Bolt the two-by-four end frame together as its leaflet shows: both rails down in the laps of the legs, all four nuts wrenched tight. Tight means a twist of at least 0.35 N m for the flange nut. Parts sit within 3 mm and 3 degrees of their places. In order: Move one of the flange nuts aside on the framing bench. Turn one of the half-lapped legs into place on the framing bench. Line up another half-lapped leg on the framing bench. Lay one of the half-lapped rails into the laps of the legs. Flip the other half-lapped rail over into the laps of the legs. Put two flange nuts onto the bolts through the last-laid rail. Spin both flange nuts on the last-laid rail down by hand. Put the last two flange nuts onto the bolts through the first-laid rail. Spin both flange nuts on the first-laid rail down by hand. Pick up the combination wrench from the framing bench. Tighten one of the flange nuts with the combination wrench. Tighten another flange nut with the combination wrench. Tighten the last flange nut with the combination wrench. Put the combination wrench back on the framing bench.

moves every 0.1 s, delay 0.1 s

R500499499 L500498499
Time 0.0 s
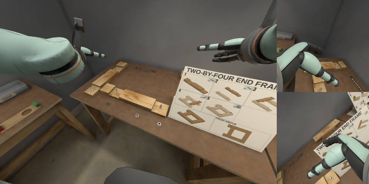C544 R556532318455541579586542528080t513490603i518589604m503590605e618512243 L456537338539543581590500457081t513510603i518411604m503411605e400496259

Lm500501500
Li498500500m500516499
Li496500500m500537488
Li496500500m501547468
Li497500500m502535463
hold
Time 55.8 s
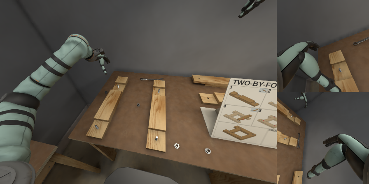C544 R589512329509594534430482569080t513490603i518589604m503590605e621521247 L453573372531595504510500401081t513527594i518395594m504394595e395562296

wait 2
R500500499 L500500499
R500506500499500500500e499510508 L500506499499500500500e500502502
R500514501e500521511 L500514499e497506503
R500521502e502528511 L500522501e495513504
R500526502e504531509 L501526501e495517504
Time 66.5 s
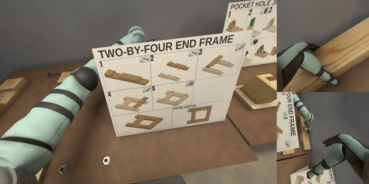C552 R585504312509594533430482569080t513490603i518589604m503590605e621519239 L510587385532595504512500401081t513509604i518400598m504403602e448558305

Lt501472503i499517506m500510502
Lt501461500i499523506m500514502
Lm500514502
Lt501467500
L498499499m500515502
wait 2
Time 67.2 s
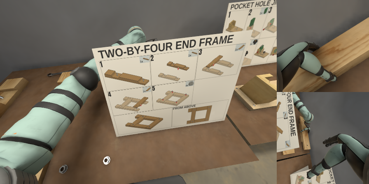C552 R585504312509594533430482569080t513490603i518589604m503590605e621520239 L510587385532595503511500401081t513502605i518405600m504405602e448558306

L499496499
L499492499
L499484498
L498475496
L496469493
L495465490e496484502
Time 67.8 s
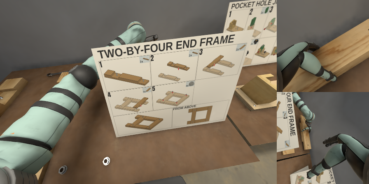C552 R585504312509594533430482569080t513490603i518589604m503590605e621519238 L510582384532595504512500401081t513502605i517405599m503405602e447555305

L495468489e495485502
L495475490e496490501
L496482492e498494500
L496487494e499496500
Le501498500
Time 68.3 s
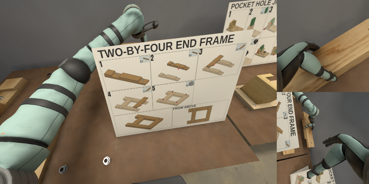C552 R585504312509594533430482569080t513490603i518589604m503590605e621519239 L508569380532595504512500401081t513502605i517405599m503405602e443550306

L499496497
hold
hold
B500501501
B496506510
